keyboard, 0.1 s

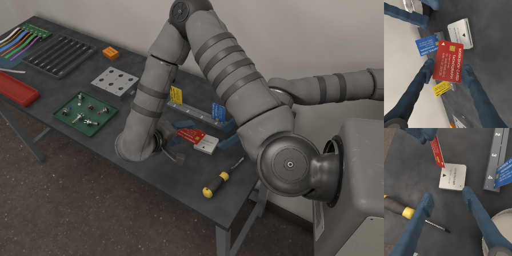R 46 790 623, -56 82 12, 21 0 98, 56. L -84 761 627, 44 62 65, -63 72 -27, 53. Camera 868, -6 76 64, 100 8 0

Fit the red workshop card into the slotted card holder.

L> d4 w14 i5 e6 j6 x5
